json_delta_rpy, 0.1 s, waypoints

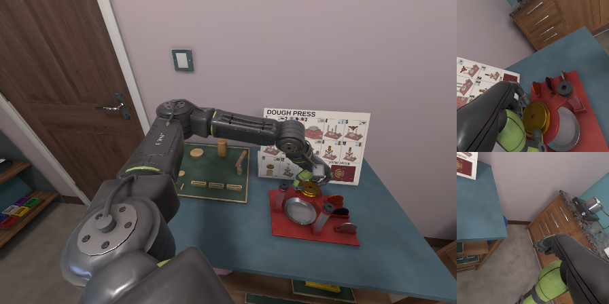R 423 -296 251, 0 0 -100, 100 0 0, 96, tips 15 -12 123, 21 106 124, 4 106 125, -13 107 122, -28 104 102. L 502 186 143, -2 0 -100, -89 46 1, 29, tips 16 -17 107, 17 -77 108, 7 -45 62, -10 -42 56, -22 -41 51. Base. Head 51 38. Camera 77 66 573, 50 61 -62, 77 -63 0

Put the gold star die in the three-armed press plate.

{"right": {"position": {"x": 0.3, "y": -0.4, "z": -0.2}, "rotation": {"roll": 0.0, "pitch": -0.1, "yaw": 0.0}}, "left": {"position": {"x": 0.1, "y": 0.5, "z": -2.2}, "rotation": {"roll": 0.0, "pitch": -0.9, "yaw": -0.2}, "grip": 0.14, "thumb": {"thumb_x": -1.0, "thumb_y": -9.0, "thumb_z": -3.0}, "index": {"index_x": 0.5, "index_y": 9.3, "index_z": -2.9}, "middle": {"middle_x": 0.0, "middle_y": 0.8, "middle_z": 0.7}, "ring": {"ring_x": 0.0, "ring_y": -1.0, "ring_z": 0.0}, "little": {"little_x": 0.4, "little_y": 0.0, "little_z": -0.1}}, "base": {"forward": -0.1, "left": 0.1, "turn_left": 0.0}, "head": {"pan": -0.4, "tilt": 0.0}}
